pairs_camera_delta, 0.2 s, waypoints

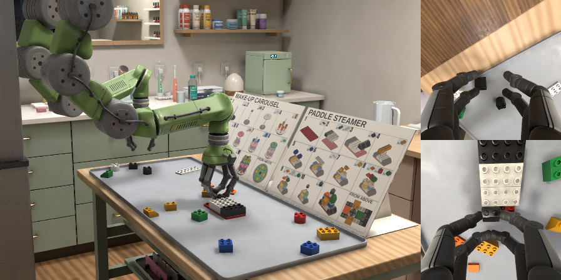R 22 156 1582, -1 98 21, -87 10 -48, 24, tips 18 -19 145, 18 21 146, -18 5 140, -18 -5 140. L -253 23 1981, 0 98 21, 100 1 -3, 43, tips 18 29 147, 18 -30 146, -18 -30 147, -18 30 147. Base. Camera 1348, 0 -98 -21

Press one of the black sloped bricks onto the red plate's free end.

R: position x=+0 y=+4 z=+0 rotation rx=+0.1 ry=+0.0 rz=+0.0 grip=-15 thumb thumb_x=+0 thumb_y=+34 thumb_z=-19 index index_x=+0 index_y=-48 index_z=-31 middle middle_x=+0 middle_y=-29 middle_z=-20 ring ring_x=+0 ring_y=+29 ring_z=-20 | L: position x=+0 y=+0 z=+0 grip=+1 index index_x=+0 index_y=+0 index_z=+0 middle middle_x=+0 middle_y=+0 middle_z=+0 ring ring_x=+0 ring_y=+0 ring_z=+0 | base forward=+0 left=+0 turn_left=+0.0
